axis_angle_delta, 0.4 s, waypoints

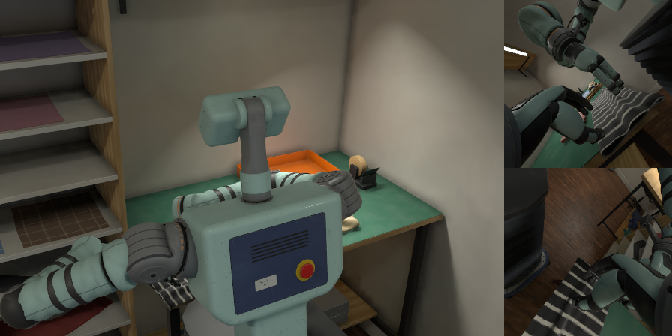R 327 67 59, 0 -39 -92, 1 92 -39, 36, tips 13 16 105, 18 64 105, 3 64 105. L 398 122 53, -2 -51 -86, 1 86 -51, 36, tips 13 -15 104, 18 -63 105, 3 -63 106. Base. Camera -853 535 1013, 78 -44 -44, -48 -88 2

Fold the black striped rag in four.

right position: -0.3 6.1 -0.8; rotation: -1.00 0.00 0.00 11.2; gripper: 3.5; thumb: 0.0 0.0 0.0; index: 0.0 0.0 0.0; middle: 0.0 0.0 0.0
left position: 1.3 1.4 -0.7; rotation: -1.00 -0.02 0.03 6.9; gripper: 3.6; thumb: 0.0 0.0 0.0; index: 0.0 0.0 0.1; middle: 0.0 0.0 0.0
base: 0.0 0.0 0.0
